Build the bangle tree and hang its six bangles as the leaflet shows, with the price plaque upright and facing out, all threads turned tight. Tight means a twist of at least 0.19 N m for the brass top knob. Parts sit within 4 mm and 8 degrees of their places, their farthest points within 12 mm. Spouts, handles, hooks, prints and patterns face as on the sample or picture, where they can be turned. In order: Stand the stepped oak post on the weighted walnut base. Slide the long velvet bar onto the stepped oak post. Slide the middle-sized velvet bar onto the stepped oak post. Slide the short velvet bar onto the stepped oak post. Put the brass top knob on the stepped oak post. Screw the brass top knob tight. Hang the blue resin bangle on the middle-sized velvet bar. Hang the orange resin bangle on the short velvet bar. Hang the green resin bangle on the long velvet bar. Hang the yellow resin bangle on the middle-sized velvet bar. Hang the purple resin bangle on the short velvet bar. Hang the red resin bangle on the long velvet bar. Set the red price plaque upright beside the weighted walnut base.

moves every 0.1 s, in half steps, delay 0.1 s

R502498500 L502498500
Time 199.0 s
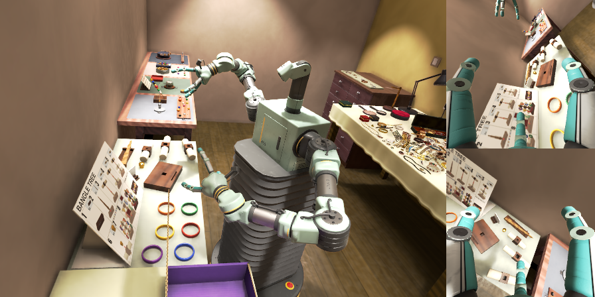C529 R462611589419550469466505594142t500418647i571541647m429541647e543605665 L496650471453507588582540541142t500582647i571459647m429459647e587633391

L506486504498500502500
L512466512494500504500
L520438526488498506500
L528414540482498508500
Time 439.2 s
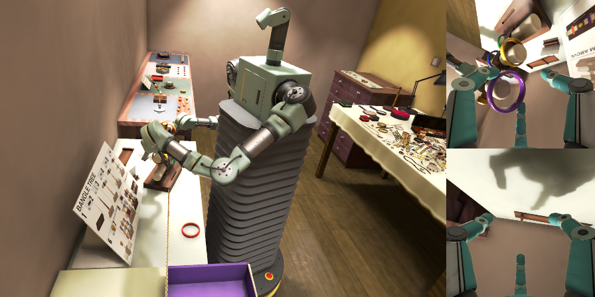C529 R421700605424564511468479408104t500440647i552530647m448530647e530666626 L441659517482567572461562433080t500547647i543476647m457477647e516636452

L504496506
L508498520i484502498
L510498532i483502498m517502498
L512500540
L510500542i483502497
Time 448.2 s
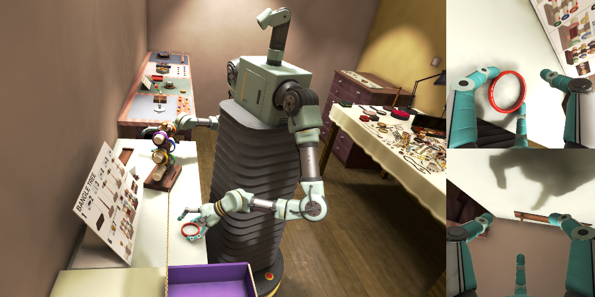C529 R421699605424564511468479408104t500440647i552530647m448530647e529666626 L488714463426567503433426503078t500544646i543478647m457478647e596655440

Lt500506501
Li497496500m503496500
Li495498500m504497500
L502496500m505498500
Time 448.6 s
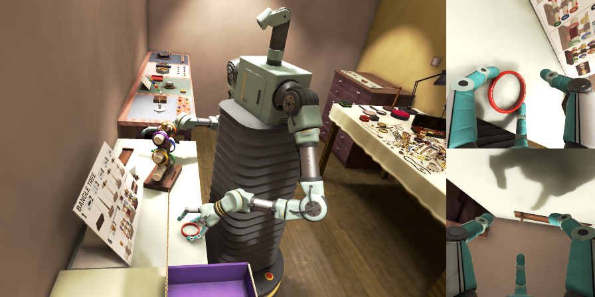C529 R421699605424564511468479408104t500440647i552530647m448530647e529666626 L488713463426567503433426503081t500547647i544476647m456477647e596655440

L502482500i494499500
L502462500502498500500m506499500
L498442504512498498500i493500499
L494432508524496496500i493501499m507501499
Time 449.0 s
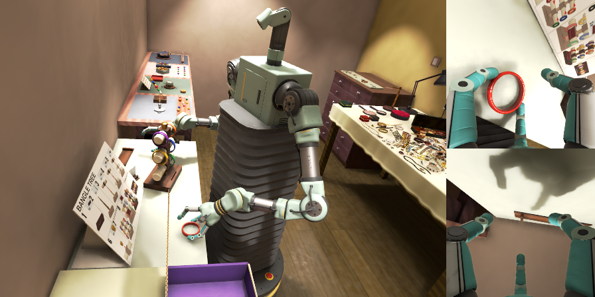C529 R421699605424564511468479408104t500440647i552530647m448530647e529666626 L488711463426567503433426503083t500547647i544474647m456474647e596655439

L484436520538492490500i493502499m508501499
L476448530550488484500i493502499m508502499
L466462540558486480500i492502499m509502499
L460476544560486476500i491502499e436494484
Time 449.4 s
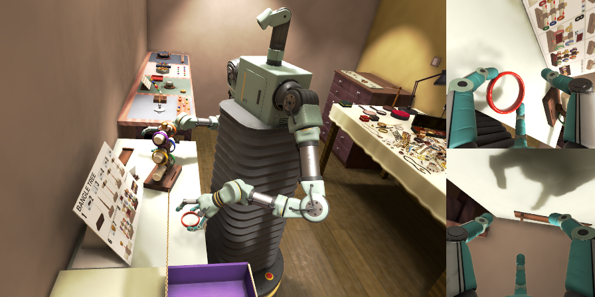C529 R421699605424564511468479408104t500440647i552530647m448530647e529666626 L485701466429569513430430486083t500547647i544475646m456474647e592651433

L454486548560486474500i491503499m509503499e430502494
L452492548558484470500
L448498550556484468500i490503500m510503500
L446502550554482464500
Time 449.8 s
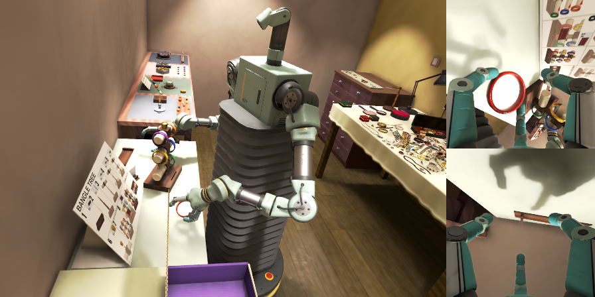C529 R421699605424564511468479408104t500440647i552530647m448530647e529666626 L478698474437571532423451458082t500547647i543475646m457475646e581650431

L442506552552482462500i489503500m511503500
L440508552548482460500
L438510552546482456500i488503499m512502499
L436510552544482454500
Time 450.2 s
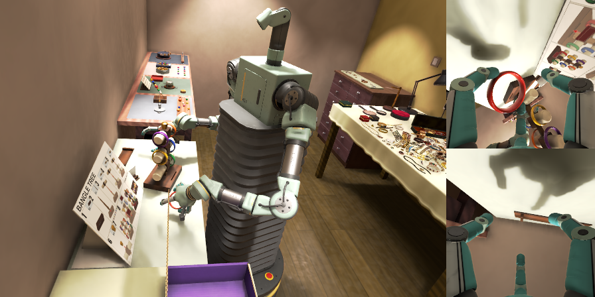C529 R421699605424564511468479408104t500440647i552530647m448530647e530666626 L467700484450571550423490438081t500547647i543476647m457476647e561651435

L432510554540480452500m512502498
L430510556538480450500i487502499
L430508560534480448500m513502498
L430506562532480446500i486502498
